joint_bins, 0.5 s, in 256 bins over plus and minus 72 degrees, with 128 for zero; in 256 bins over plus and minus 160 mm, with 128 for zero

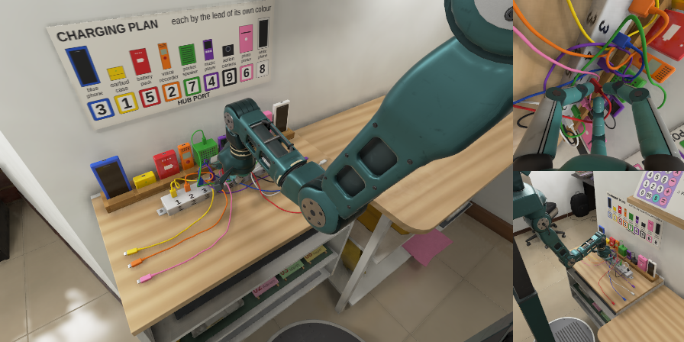R joints -3 13 92 0 -103 3, 555 21 69, 67 0 -74, 74 0 67, 17, tips 0 -17 153, 14 8 152, -15 8 152. Torso joints 763. Base. Camera 10 283 592, 61 -42 -67, -55 -83 1

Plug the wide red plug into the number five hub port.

128 129 128 128 128 128 8 128 131 128 127 128 128 129 128 128 128 128 128 128
